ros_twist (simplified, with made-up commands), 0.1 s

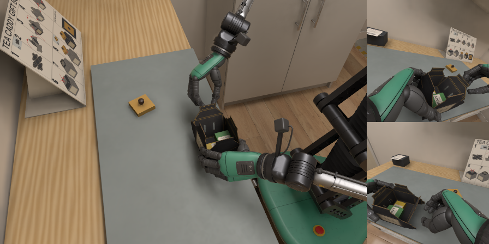R 508 -111 99, 0 51 -86, 100 -1 -1, 17, tips 15 31 124, 21 63 125, 4 63 125, -12 64 121, -28 66 109. L 514 30 76, 2 -82 -57, -100 -3 1, 91, tips 15 8 124, 21 -98 125, 4 -97 125, -13 -98 122, -28 -93 108. Base. Camera 712 455 742, -14 -62 -77, -97 25 -2

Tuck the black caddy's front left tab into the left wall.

right_twist: {linear: {x: 0.000, y: 0.000, z: 0.000}, angular: {x: 0.00, y: 0.00, z: 0.00}}
right_gripper: {position: 0.017}
right_thumb: {thumb_x: 0.000, thumb_y: 0.000, thumb_z: 0.000}
right_index: {index_x: 0.000, index_y: 0.000, index_z: 0.000}
right_middle: {middle_x: 0.000, middle_y: 0.000, middle_z: 0.000}
right_ring: {ring_x: 0.000, ring_y: 0.000, ring_z: 0.000}
right_little: {little_x: 0.000, little_y: 0.000, little_z: 0.000}
left_twist: {linear: {x: 0.001, y: 0.003, z: 0.003}, angular: {x: 0.01, y: -0.01, z: -0.05}}
left_gripper: {position: 0.077}
left_thumb: {thumb_x: 0.000, thumb_y: 0.011, thumb_z: -0.005}
left_index: {index_x: 0.000, index_y: 0.000, index_z: 0.000}
left_middle: {middle_x: -0.001, middle_y: -0.009, middle_z: 0.000}
left_ring: {ring_x: 0.000, ring_y: 0.000, ring_z: 0.000}
left_little: {little_x: 0.000, little_y: 0.000, little_z: 0.000}
cmd_vel: {linear: {x: 0.000, y: 0.000}, angular: {z: 0.00}}
